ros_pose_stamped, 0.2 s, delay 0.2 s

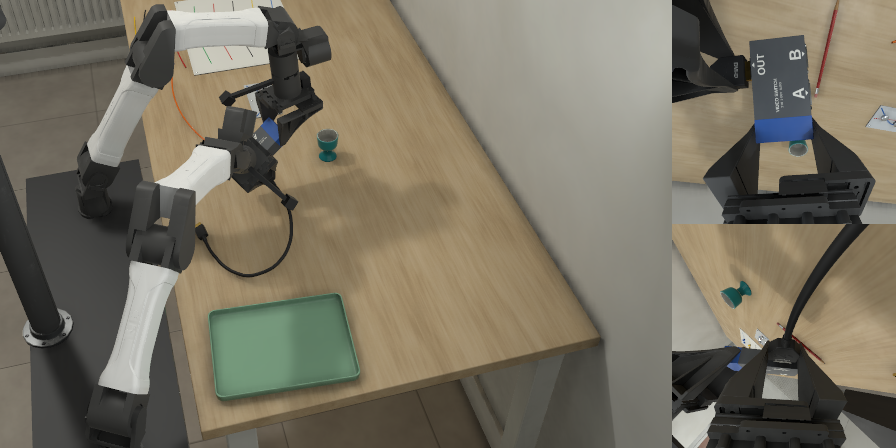R 415 250 906, 29 68 -67, -78 -24 -58, 38. L 453 332 947, 7 1 -100, -29 96 -1, 65. Camera 203 -1055 2068, 19 68 -70, 96 -27 0
right_pose: {position: {x: 0.4147, y: 0.2495, z: 0.9057}, orientation: {x: -0.785, y: 0.469, z: 0.057, w: 0.401}}
right_gripper: {position: 0.0382}
left_pose: {position: {x: 0.4528, y: 0.3323, z: 0.9470}, orientation: {x: -0.146, y: 0.989, z: -0.001, w: 0.036}}
left_gripper: {position: 0.0646}

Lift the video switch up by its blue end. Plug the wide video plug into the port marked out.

right_pose: {position: {x: 0.4104, y: 0.2490, z: 0.9003}, orientation: {x: -0.786, y: 0.468, z: 0.055, w: 0.401}}
right_gripper: {position: 0.0281}
left_pose: {position: {x: 0.4524, y: 0.3326, z: 0.9470}, orientation: {x: -0.145, y: 0.989, z: 0.000, w: 0.036}}
left_gripper: {position: 0.0546}
